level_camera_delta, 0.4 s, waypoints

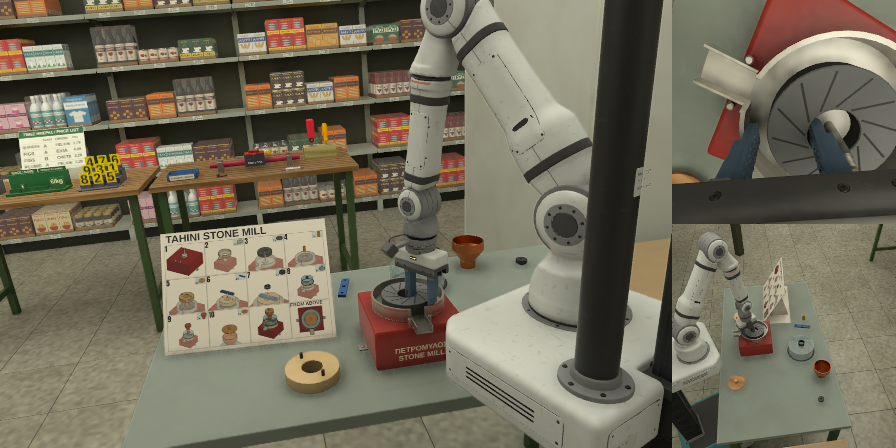R 147 526 994, 0 100 0, -65 0 76, 46. Base. Camera 648, -3 32 95, 100 8 0

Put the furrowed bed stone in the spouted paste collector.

R499437504501500501493 B500500500
